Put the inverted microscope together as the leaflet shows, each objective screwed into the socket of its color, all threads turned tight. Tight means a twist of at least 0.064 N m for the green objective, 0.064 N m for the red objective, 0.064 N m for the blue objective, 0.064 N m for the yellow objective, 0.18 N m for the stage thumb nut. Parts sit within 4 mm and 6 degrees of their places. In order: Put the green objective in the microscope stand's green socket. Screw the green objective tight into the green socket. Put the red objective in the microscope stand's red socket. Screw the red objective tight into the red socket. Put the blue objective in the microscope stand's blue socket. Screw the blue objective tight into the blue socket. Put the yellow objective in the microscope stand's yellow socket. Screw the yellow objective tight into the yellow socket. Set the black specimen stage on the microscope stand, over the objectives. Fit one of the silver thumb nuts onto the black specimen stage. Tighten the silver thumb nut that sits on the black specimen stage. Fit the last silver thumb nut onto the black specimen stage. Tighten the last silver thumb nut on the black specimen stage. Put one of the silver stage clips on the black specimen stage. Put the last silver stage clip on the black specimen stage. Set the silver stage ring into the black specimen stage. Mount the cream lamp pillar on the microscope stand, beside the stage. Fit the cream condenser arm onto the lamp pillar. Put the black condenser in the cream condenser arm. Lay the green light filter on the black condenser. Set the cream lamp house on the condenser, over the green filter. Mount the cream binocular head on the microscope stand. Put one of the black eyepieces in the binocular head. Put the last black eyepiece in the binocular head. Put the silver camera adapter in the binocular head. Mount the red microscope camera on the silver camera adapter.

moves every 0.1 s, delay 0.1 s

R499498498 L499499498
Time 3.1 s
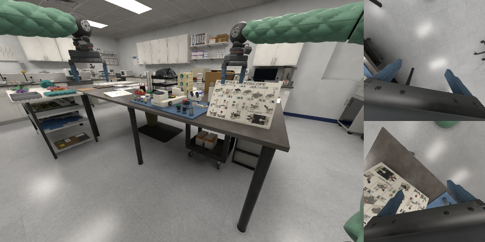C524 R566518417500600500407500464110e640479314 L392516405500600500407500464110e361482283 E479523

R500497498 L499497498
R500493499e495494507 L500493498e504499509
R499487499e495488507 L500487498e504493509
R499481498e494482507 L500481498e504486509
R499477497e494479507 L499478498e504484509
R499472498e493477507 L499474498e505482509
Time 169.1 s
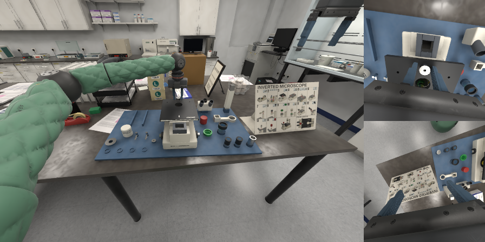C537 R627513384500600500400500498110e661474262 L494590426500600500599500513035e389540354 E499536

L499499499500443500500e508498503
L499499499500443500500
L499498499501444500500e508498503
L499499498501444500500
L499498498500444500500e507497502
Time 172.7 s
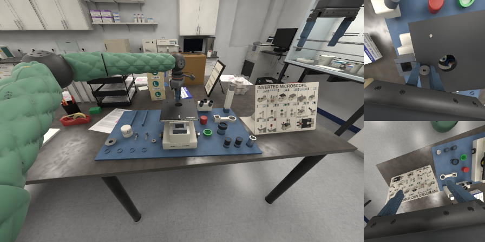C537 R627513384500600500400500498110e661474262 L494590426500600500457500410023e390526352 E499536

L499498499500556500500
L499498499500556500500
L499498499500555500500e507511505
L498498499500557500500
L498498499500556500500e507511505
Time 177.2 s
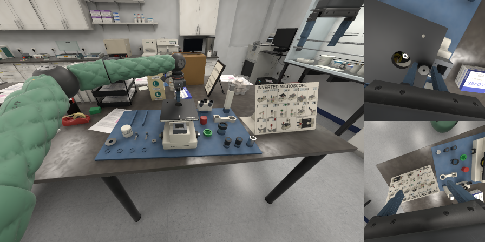C537 R627513384500600500400500498110e661474262 L494590426500600500476500597035e389536354 E499536

L499498499500444500500e507497502
L499498498500443499500
L499498498500444499500e507496502
L498499499500444500500
L499498499500444500500e508495502
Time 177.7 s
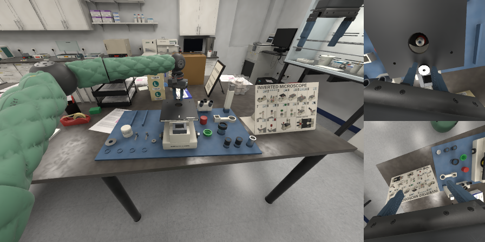C537 R627513384500600500400500498110e661474262 L494590426500600500404500529035e389533353 E499536

L499498499500444500500
L499498499500444500500
L499498498500444500500e508496502
L499498498501443500500
L499498499501444500500e507494501
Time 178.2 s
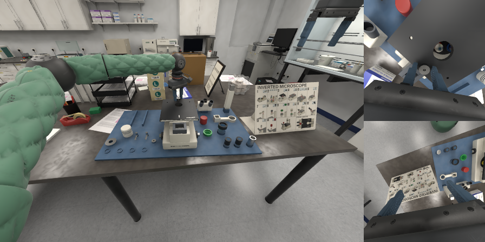C537 R627513384500600500400500498110e661474262 L494590426500600500427500431035e390528352 E499536

L499499499500444499500
L499498499500448499500e509494502
L498499499500467500500
L499498499
hold
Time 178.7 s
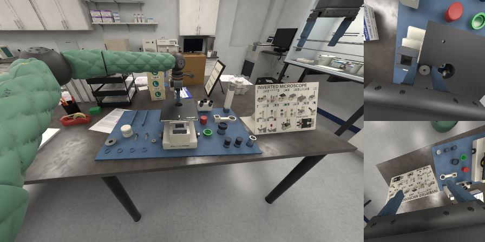C537 R627513384500600500400500498110e661474262 L494590426500600500509500400035e391523352 E499536

L499498499500500500465
hold
hold
hold
L499498499501504500500
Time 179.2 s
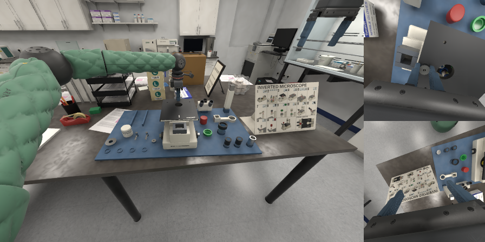C537 R627513384500600500400500498110e661474262 L494590426500600500511500401023e391523352 E499536

L499498499501524500500
L499498499500544500500
L499498499500554500500e505514505
L499498499500557500500
L499498499500557500500e505513505
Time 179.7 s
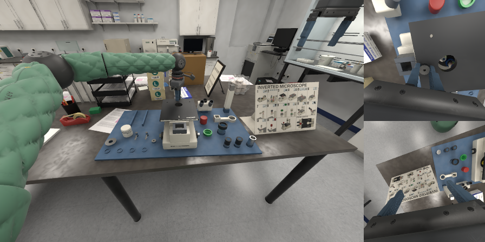C537 R627513384500600500400500498110e661474262 L494590426500600500449500414023e390527352 E499536

L499498499500557500500
L499498499500556500500e507511505
L499498499500556500500
L498498499500557500500e507511505
L498498499500557500500
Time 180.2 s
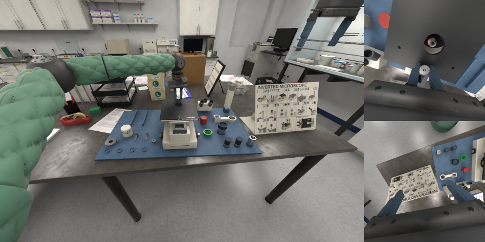C537 R627513384500600500400500498110e661474262 L494590426500600501400500490023e389531353 E499536

L498498499500557500500e507511505
L498498499500556500500
L498498499500556501500e507509504
L498498499500557501500
L498498499500556501500e508507504
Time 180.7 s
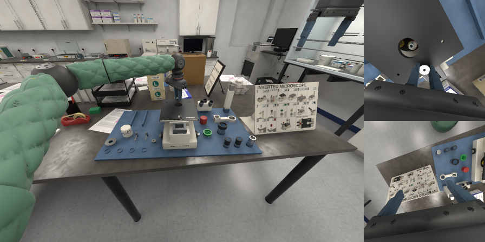C537 R626513384500600500400500498110e661474262 L494590426500600500442500582023e388535353 E499536

L498498499500556500500
L498498499500556500500e507509504
L498498499500555500500
L498498499501557500500e507508504
L498498499501557500500
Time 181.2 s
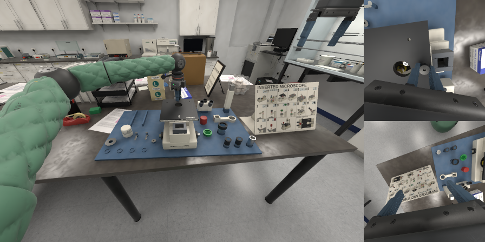C537 R626513384500600500400500498110e661474262 L494590426500600500540500591023e388539354 E499536

L498498500501556500500e506507503
L498498500501556500500
L498498500501556500500e506507503
L498498500501556500500
L498498500501556500500e506506503
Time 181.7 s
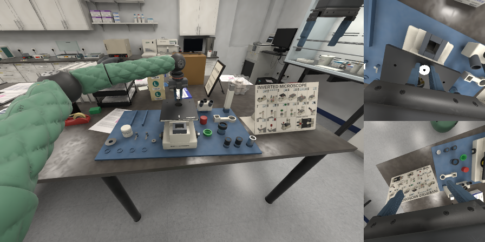C537 R626513384500600500400500498110e661474262 L494590426500600500599500510023e388541354 E499536

L498498500501552500500
L498498500501533500500
hold
hold
hold
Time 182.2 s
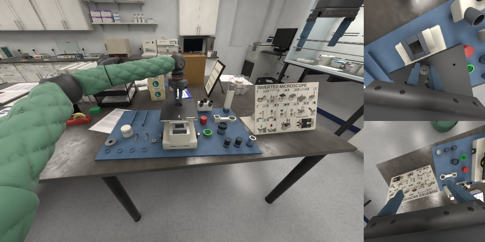C537 R626513384500600500400500498110e661474262 L494590426500600500582500443023e388543355 E499536

L499498500500500500512
hold
hold
L499498499
L499499498501487500500e506498502
L499499498501465500500
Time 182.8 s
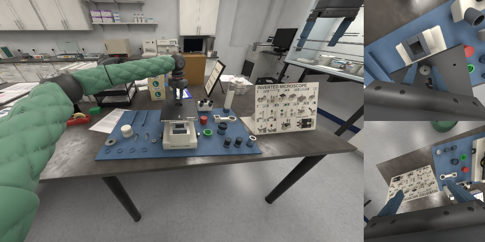C537 R627513384500600500400500498110e661474262 L494590426500600500582500442035e389543355 E499536

L499498498500450500500
L499498499500444500500e508499503
L499498499500444500500
L499498499500443500500e507496502
L499499498500443500500
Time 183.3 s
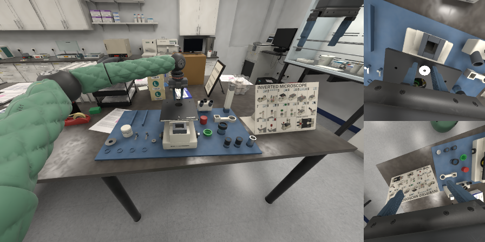C537 R627513384500600500400500498110e661474262 L494590426500600500597500523035e389540354 E499536

L499498499501444500500
L499498499501444500500e506499502
L499498499500444499500
L499498499500445499500e506499502
L499499499500444500500
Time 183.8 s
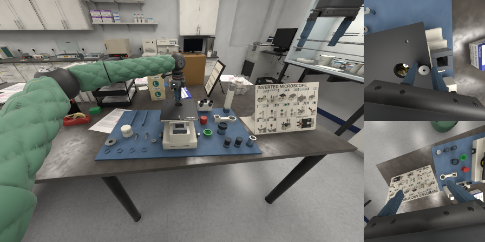C537 R627513384500600500400500498110e661474262 L494590426500600500518500598035e388538354 E499536

L499498498500444500500e507496502
L499498498500444500500
L499498499500444500500e507498502
L499499499500444499500e508498503
L499498499500443499500
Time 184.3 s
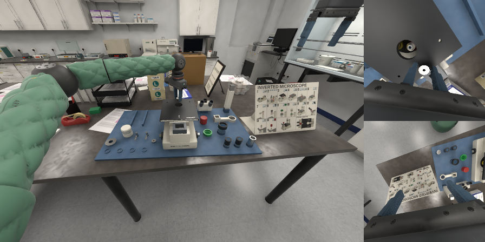C537 R627513384500600500400500498110e661474262 L494590426500600500424500564035e389534353 E499536

L499498499500445500500e508496502
L499499498500443500500
L499498498500443500500e509496503
L499499499500444500500
L499498499501445500500e508495502
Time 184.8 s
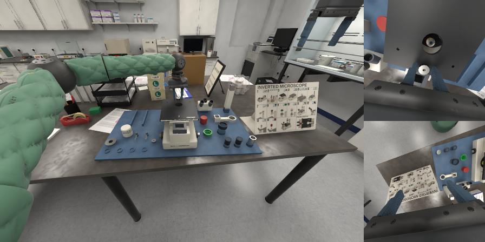C537 R627513384500600500400500498110e661474262 L494590426500600500403500476035e389531353 E499536

L499498499501443499500
L499497499500445499500e508495502
L498499499500443499500
L499498499500444500500e509494502
L499499498500455500500
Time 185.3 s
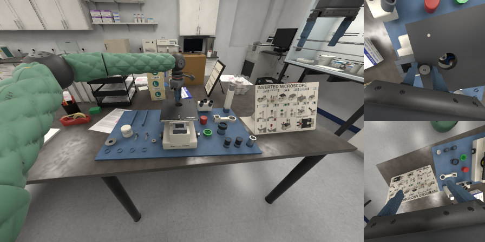C537 R627513384500600500400500498110e661474262 L494590426500600500481500402035e390525352 E499536

L499498498500479500500
hold
hold
L499499499500500500465
hold
hold
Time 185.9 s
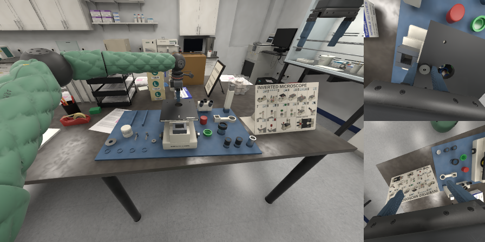C537 R627513384500600500400500498110e661474262 L494590426500600500511500401035e390524352 E499536

L499498499
hold
hold
L499498499501513500500
L499498499501535500500e505510504
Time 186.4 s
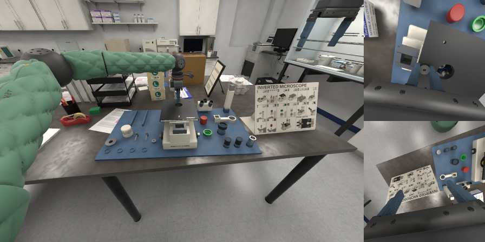C537 R627513384500600500400500498110e661474262 L494590426500600500509500400023e390524352 E499536

L499498499500551500500
L499498499500555500500e505514505
L499498499500555500500
L499498499500555500500e506512505
L499498499500556500500
